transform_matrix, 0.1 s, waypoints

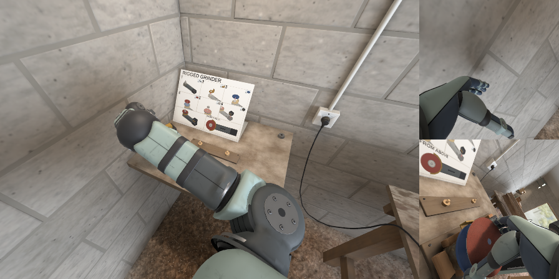R 477 -386 123, -16 1 -99, -91 -38 15, 81, tips 12 -14 101, 18 94 101, 4 90 105, -11 87 102. L 520 133 253, 5 4 -100, -100 -2 -5, 81, tips 13 11 103, 18 -89 104, 3 -90 105, -10 -90 102. Base. Head -58 45. Camera 100 -69 629, 38 -60 -70, -84 -54 0
right matrix: 0.371 -0.914 -0.161 0.477 -0.926 -0.378 0.011 -0.386 -0.071 0.145 -0.987 0.123; gripper: 0.081; thumb: 0.012 -0.014 0.101; index: 0.018 0.094 0.101; middle: 0.004 0.090 0.105; ring: -0.011 0.087 0.102
left matrix: 0.019 -0.999 0.046 0.520 -0.999 -0.017 0.039 0.133 -0.038 -0.047 -0.998 0.253; gripper: 0.081; thumb: 0.013 0.011 0.103; index: 0.018 -0.089 0.104; middle: 0.003 -0.090 0.105; ring: -0.010 -0.090 0.102
base: 0.000 0.000 0.000
head: -1.005 0.779

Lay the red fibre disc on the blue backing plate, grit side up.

right matrix: 0.381 -0.911 -0.158 0.476 -0.922 -0.387 0.015 -0.387 -0.074 0.140 -0.987 0.117; gripper: 0.078; thumb: 0.011 -0.012 0.102; index: 0.018 0.090 0.103; middle: 0.004 0.089 0.105; ring: -0.010 0.086 0.103
left matrix: 0.018 -0.999 0.040 0.519 -0.999 -0.016 0.046 0.132 -0.045 -0.041 -0.998 0.254
head: -0.996 0.779
